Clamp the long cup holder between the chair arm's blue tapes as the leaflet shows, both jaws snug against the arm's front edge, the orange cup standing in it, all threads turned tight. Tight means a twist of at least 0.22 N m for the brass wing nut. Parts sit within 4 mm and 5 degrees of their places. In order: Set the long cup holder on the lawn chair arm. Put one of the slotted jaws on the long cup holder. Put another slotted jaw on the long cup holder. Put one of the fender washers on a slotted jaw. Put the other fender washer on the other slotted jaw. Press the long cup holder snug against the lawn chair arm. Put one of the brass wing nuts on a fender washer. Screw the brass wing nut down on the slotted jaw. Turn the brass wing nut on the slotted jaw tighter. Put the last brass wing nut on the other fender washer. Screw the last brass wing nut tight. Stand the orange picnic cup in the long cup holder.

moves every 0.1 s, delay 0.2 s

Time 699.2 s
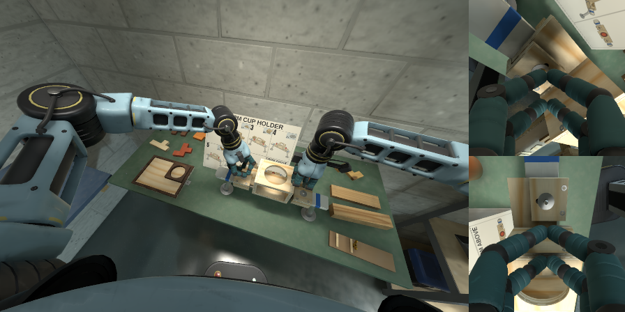C552 R553613314500600501470501405000t519494630i519507630m481506629r481493629e615554269 L508621329529595491581480555000t519507631i519493630m481493630r481508631e424545307

L500499499478432507500
L500499499478432507500
Ri500497498 L499500499478432507500
L499500500479431507500
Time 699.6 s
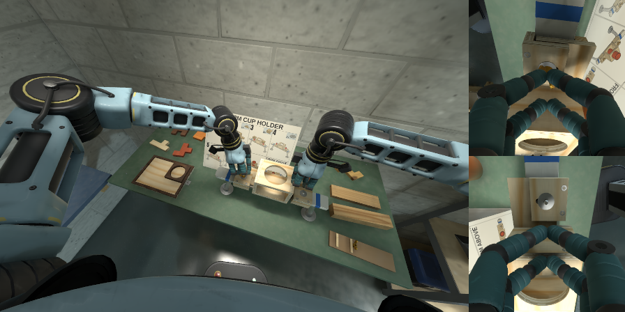C552 R553613314500600501469501405000t519494630i519507630m481506629r481493629e615554269 L508621329530595491511506599000t519507631i519493630m481493630r481508631e425542307

L499501500479431507500e510485499
Ri500497499 L500505499479431507500
L500509499480435507500
L499508499486455505500
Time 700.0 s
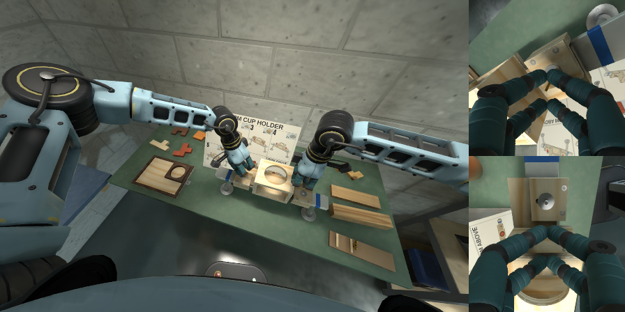C552 R553613314500600501469501405000t519494630i519507630m481506629r481493629e615554269 L508621329530595491433528569000t519507631i519493630m481493630r481508631e427537306

L499504500
hold
L499500500500499500500
hold
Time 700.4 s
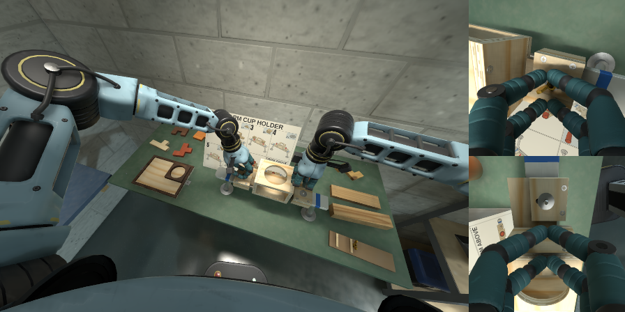C552 R553613314500600501470501405000t519494630i519507630m481506629r481493629e615554269 L508624329529595491406530513000t519507631i519493630m481493630r481508631e430534306

hold
L500504499507524497500
Ri500496499 L500507499514548495500
L500507499520564493500
L499504499521568493500
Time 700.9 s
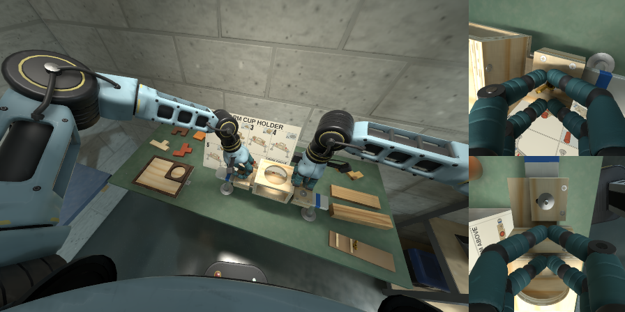C552 R553613314500600501470501405000t519494630i519507630m481506629r481493629e615554269 L507624329529595491407531519000t519507631i519493630m481493630r481508631e430535307

L499502500522568493500t499500501
L500501500521569493500t498501501
Rr500501500 L500501500521569493500
L500500499521569493500t498501500e495511500
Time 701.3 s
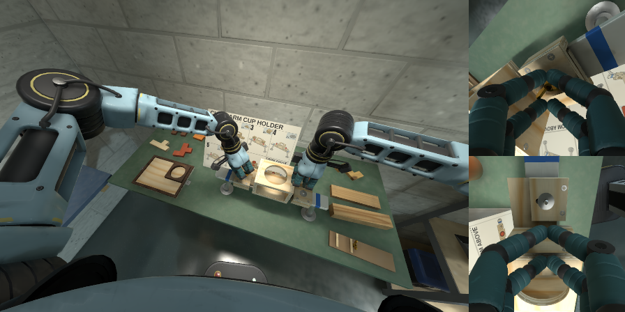C552 R553613314500600501469501405000t519494630i519507631m481506629r481493629e615554269 L508626329529595490454523586000t519506630i519493630m481493630r481508631e427541307

L500500499522568492500
L500500499522568492500t500500499
L500500499521569493500t501499499
L500500499521569493500t502498499e498508500
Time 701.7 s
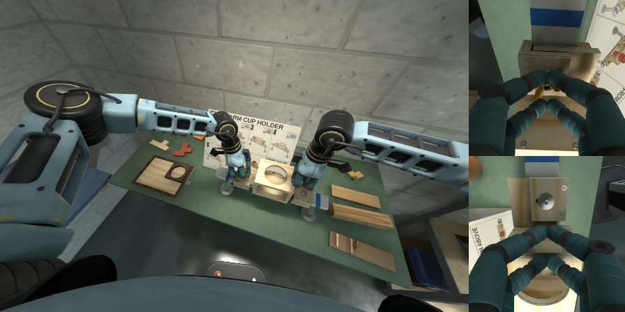C552 R553613314500600501469501405000t519494630i519507631m481506629r481493629e615554269 L507626329529595490537498593000t517507631i519493630m481494630r481508631e425545307

L500500499522569493500t502499499
L500500499522569493500m500499500
L500500499522569493500t500500501
L500499500519561493500t499500501
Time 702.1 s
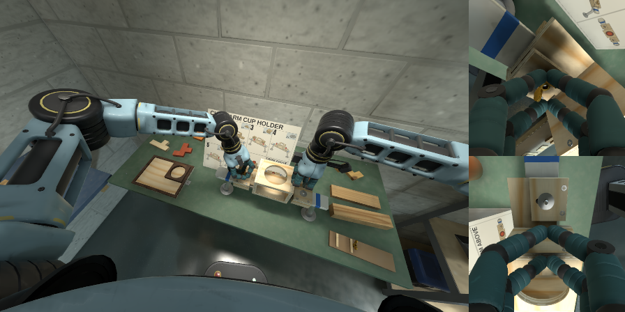C552 R553613314500600501470501405000t519494630i519507631m481506629r481493629e615554269 L508626329529595490592475530000t519506630i519493630m481494630r481508631e424549307

L499496500506521497500t498500501m500499500
L499492500493476502500e501492500
L500488500483445506500
L500487499480434507500t500499500m500501500
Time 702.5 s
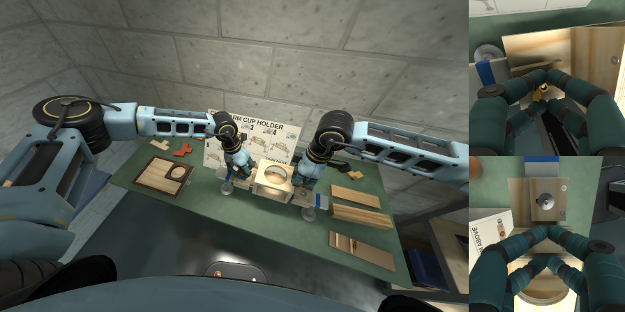C552 R553613314500600501469501405000t519494630i519507631m481506629r481493629e615554269 L508626329529595491587469460000t519507631i519493630m481493630r481508631e423551307

L500490499479431507500
L499495499478431507500
Ri500497498 L499498500478431507500e504489500
L500499500479432507500
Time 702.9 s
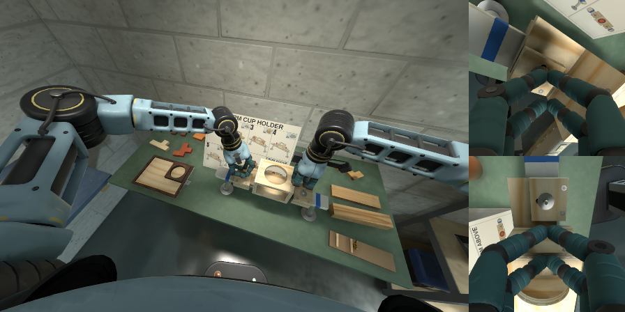C552 R553613314500600501470501405000t519494630i519507631m481506629r481493629e615554269 L508622329529595491590475535000t518507631i519493630m481493630r481507631e423546307

L500500500479432507500
L500500499479431507500
L500499499479431507500
L499500499478431507500e507486499
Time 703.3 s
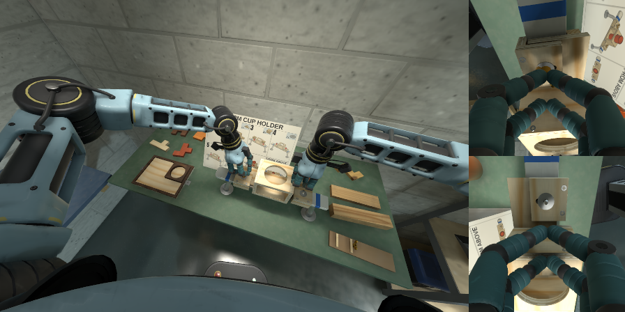C552 R553613314500600501470501405000t519494630i519507630m481506629r481493629e615554269 L508622329529595491532499595000t518507631i519493630m481493630r481507631e425543307

L499500499478432507500
L499501499479432507500
L500505499479432507500
L500509500481439506500
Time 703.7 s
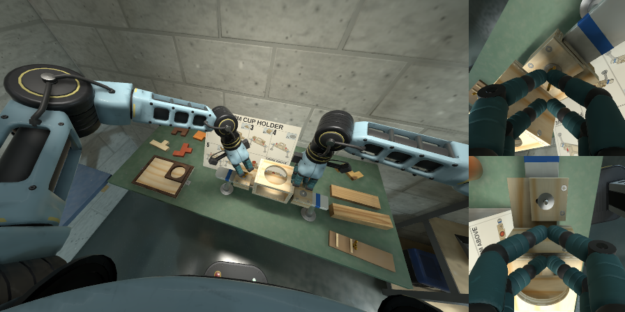C552 R553613314500600501470501405000t519494630i519507630m481506629r481493629e615554269 L508622329530595491450524583000t518507631i519493630m481493630r481507631e427538307

L500512500493478502500
L499512500507523498500
L499509499517555495500
L499504499521566493500t500500499
